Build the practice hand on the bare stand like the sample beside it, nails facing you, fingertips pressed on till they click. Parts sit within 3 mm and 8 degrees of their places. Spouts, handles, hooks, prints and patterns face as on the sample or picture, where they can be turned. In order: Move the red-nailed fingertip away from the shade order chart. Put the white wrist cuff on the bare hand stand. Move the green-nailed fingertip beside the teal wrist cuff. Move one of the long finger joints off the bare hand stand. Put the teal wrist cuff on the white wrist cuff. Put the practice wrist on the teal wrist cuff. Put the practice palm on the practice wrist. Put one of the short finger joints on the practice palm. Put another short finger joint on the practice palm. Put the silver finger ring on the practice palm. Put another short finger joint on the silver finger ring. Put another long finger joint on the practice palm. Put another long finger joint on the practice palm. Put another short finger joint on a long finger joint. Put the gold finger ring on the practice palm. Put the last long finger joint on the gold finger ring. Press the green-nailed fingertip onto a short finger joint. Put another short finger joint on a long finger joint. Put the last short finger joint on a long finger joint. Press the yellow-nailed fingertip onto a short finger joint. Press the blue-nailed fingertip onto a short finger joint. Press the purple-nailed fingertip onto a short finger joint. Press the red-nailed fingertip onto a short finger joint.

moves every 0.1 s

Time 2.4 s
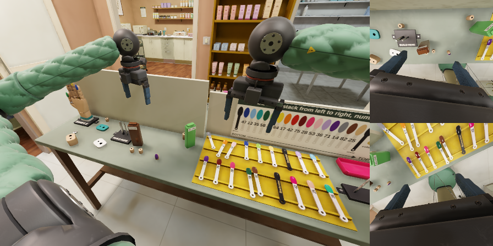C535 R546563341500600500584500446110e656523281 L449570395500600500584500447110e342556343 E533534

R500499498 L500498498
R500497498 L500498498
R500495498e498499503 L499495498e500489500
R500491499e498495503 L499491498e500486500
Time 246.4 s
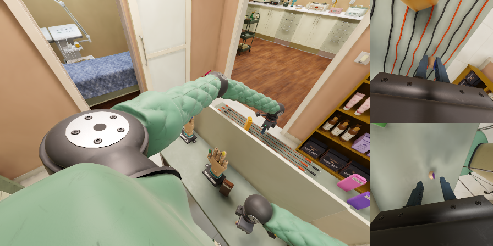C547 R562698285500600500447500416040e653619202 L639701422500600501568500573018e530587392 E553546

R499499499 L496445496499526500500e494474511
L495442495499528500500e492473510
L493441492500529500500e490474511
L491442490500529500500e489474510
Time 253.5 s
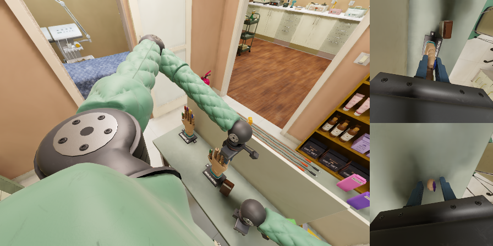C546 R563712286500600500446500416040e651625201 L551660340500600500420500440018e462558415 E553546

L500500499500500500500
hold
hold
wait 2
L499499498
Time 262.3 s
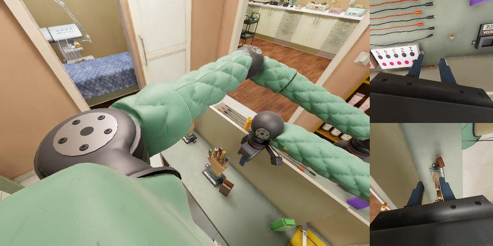C547 R561636327500600501418500442038e651596241 L660653327499600500531500405038e553557382 E553546

R533496457 L522517467500464499500e532518469
R534497457 L521521469501464499500e528522469
R535497457 L519526472500464500500e528527467
R534498457 L516531475500464500500e523530469
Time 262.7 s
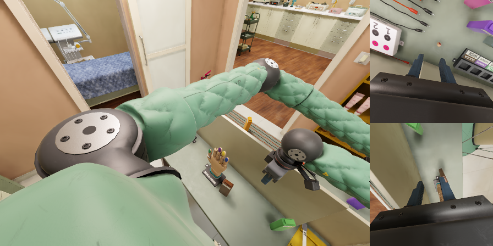C546 R579635306500600501418500442038e661593218 L670665313499600500580501440038e564564370 E553546

R534499457 L513536480500464499500e520532471
R534499458 L510538484500464499500e517533472
R534499458 L507540489500463499500
R533499458 L504541492500464499500
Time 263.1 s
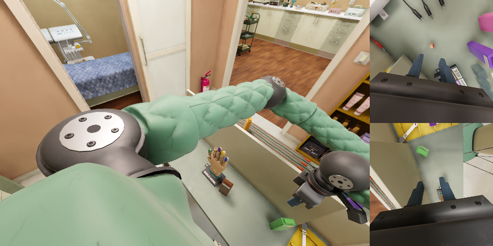C546 R592635290500600501418500442038e666590191 L675679308499600500599501483038e570575361 E553546

R533499457 L501541496500467499500
R534499458 L500536498500471499500e507530479
R534501459 L499526500501481499500
R534504458 L498518500500491500500
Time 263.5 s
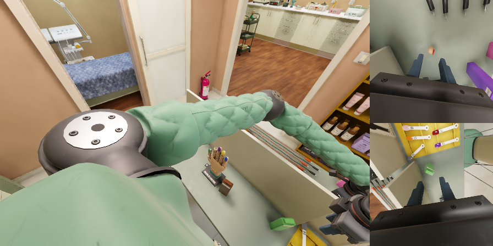C546 R609636270500600501419500442038e666584162 L675696306500600500597500525038e571585356 E553546

R533509458 L499508500
R532515459
R530522462
R528528466e483493454
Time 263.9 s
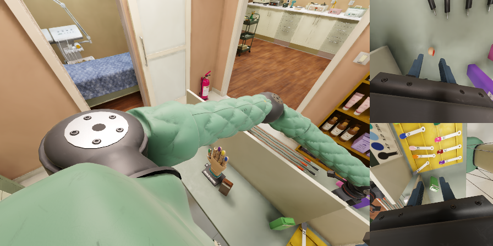C546 R623644253500600500419500442038e660580136 L676698307500600500597500526038e571588356 E553546

R524536470
R521542475
R515548480
R511549486
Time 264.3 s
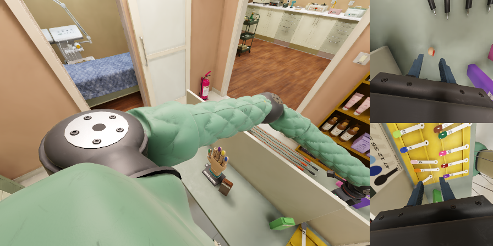C546 R632661244500600500419500442038e653581123 L676698307500600500597500526038e571588356 E553546

R506549491
R503545495e499514505
R500534498
R499522499
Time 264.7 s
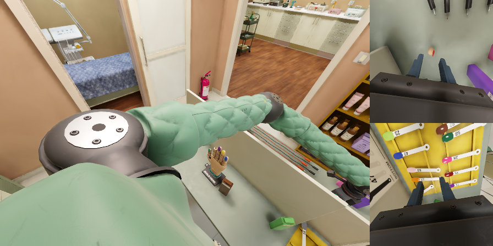C546 R634681241500600500419500442038e652586122 L675698307500600500597500526038e571588356 E553546

R498509500
R499502500
hold
hold
hold
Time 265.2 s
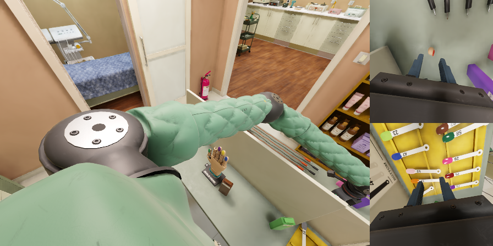C546 R634683241500600500419500442038e652588123 L676698307500600500597500526038e571588356 E553546

hold
R498498502 L498499501
R498498503 L497498502
R498498502 L497498502
hold
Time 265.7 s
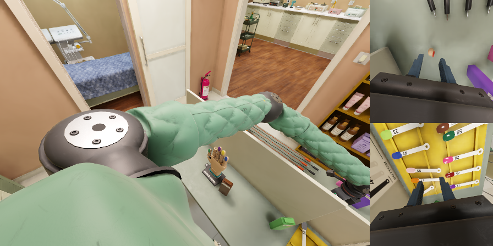C546 R634682241500600500419500442038e652588123 L675698308500600500597500526038e570587356 E553546

hold
L499499500
L499504500
L498510500
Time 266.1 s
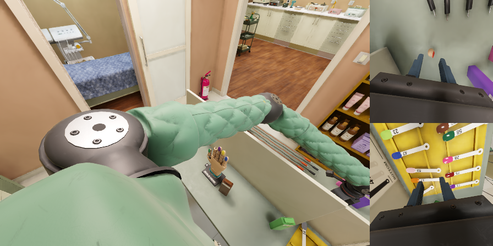C546 R634682241500600500419500442038e652588123 L675699308500600500597500526038e571588356 E553546

L498515500
L498516501e506516483
L498517500e506515482
L498517500
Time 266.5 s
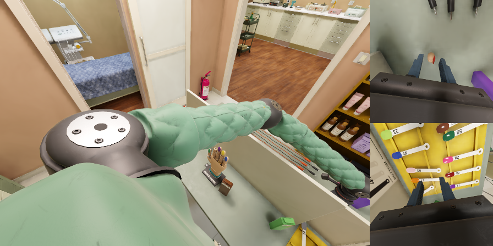C546 R634683241500600500419500442038e652588123 L675708308499600500597501526038e571593353 E553546

L498515500
L499511500
L499505500
hold
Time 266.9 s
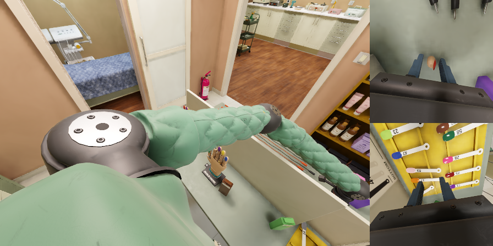C546 R634683241500600500419500442038e652588123 L675712308500600500597500526038e571597350 E553546

L498498501
hold
L498498500501500500462
hold
